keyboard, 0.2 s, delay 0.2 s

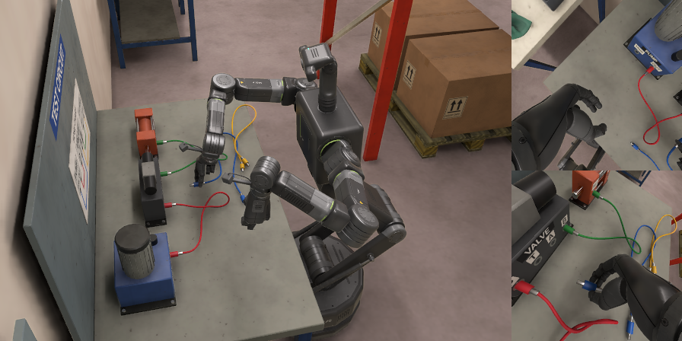R -197 1329 1396, -14 93 -34, -20 31 93, 12, tips 14 31 124, 24 59 125, 6 57 125, -10 43 56, -22 42 51. L -16 1151 1080, -18 72 66, 2 -67 74, 31, tips 14 -24 125, 23 -70 126, 7 -70 126, -10 -40 66, -22 -39 60. Base. Camera 2264, 1 67 74, 100 -1 0

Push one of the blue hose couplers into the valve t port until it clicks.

R> a15 f8 s3 e1 l1 x12
